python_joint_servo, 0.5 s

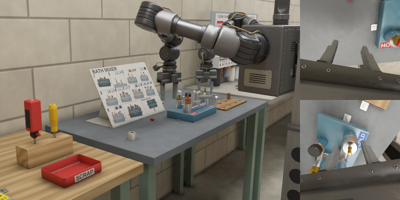R joints 106 12 -112 107 -68 10 56, 478 -91 938, 0 0 -100, -78 -62 0, 52. L joints 112 33 -117 120 -68 9 -18, 461 230 959, 1 -1 -100, -23 -97 1, 56. Torso joints 727. Base. Camera -585 1430 1304, 68 -70 -22, -72 -70 1
right.servo_j([1.855, 0.202, -1.956, 1.870, -1.184, 0.170, 0.975])
right.gripper.move(0.052)
left.servo_j([1.963, 0.570, -2.047, 2.099, -1.180, 0.152, -0.318])
left.gripper.move(0.056)
torso.move(0.727)
base.move(0.000, 0.000, 0.000)

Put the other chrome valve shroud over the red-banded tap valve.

right.servo_j([1.927, 0.303, -1.961, 1.801, -1.228, 0.264, 0.995])
right.gripper.move(0.056)
left.servo_j([1.962, 0.568, -2.047, 2.097, -1.180, 0.152, -0.318])
